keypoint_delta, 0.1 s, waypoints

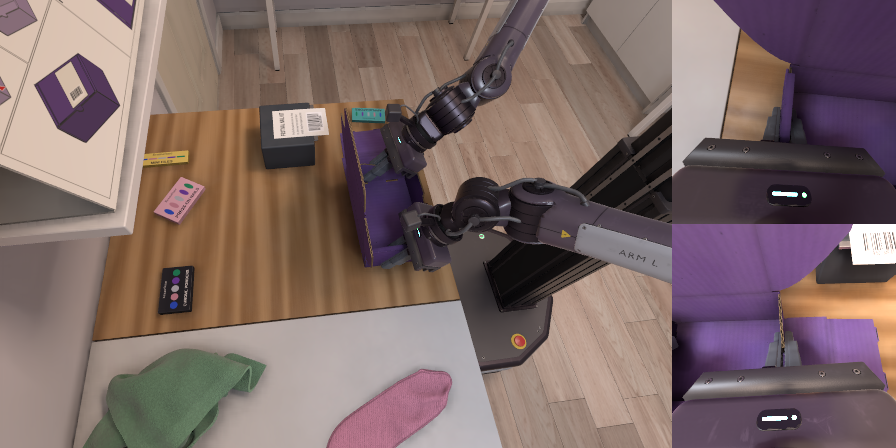R 92 640 458, -63 76 -14, -21 0 98, 3. L 122 650 268, -54 84 -9, -18 0 98, 10. Base. Camera 668, 3 88 47, 100 -4 0

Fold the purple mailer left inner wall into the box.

R498501500501500496499500505 L506520500492494495490494503 B500500500
